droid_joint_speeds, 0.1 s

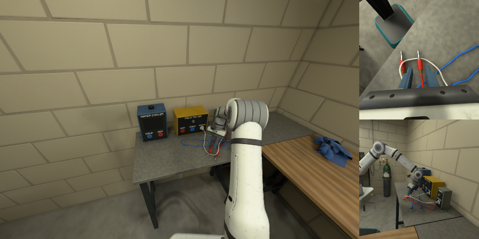R joints 8 39 86 9 75 -159, 594 -41 911, -30 19 -93, 54 84 0, 30. Torso joints 436. Base. Camera 13 153 1488, 84 3 -54, 4 -100 0

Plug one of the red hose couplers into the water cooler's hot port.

[-0.04, 0.08, 0.12, -0.04, -0.18, -0.13, 0.75, 0.000, 0.000, 0.000, 0.00]
